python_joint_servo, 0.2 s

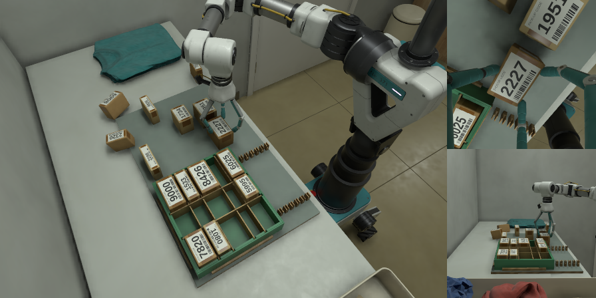R joints 103 71 -90 118 -86 94 46, 433 -277 79, 0 0 -100, -100 -2 0, 70, tips 0 -45 200, 33 21 199, -34 21 200. Torso joints 246. Base. Camera 751 301 875, -28 -50 -82, -87 50 -1
arm.servo_j([1.804, 1.238, -1.577, 2.061, -1.504, 1.636, 0.806])
arm.gripper.move(0.070)
arm.move_thumb(0.000, -0.045, 0.200)
arm.move_index(0.033, 0.021, 0.199)
arm.move_middle(-0.034, 0.021, 0.200)
torso.move(0.246)
base.move(0.000, 0.000, 0.000)

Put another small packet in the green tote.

arm.servo_j([1.833, 1.232, -1.554, 2.053, -1.472, 1.676, 0.808])
arm.gripper.move(0.055)
arm.move_thumb(0.000, -0.020, 0.195)
arm.move_index(0.018, 0.002, 0.195)
arm.move_middle(-0.018, 0.001, 0.195)
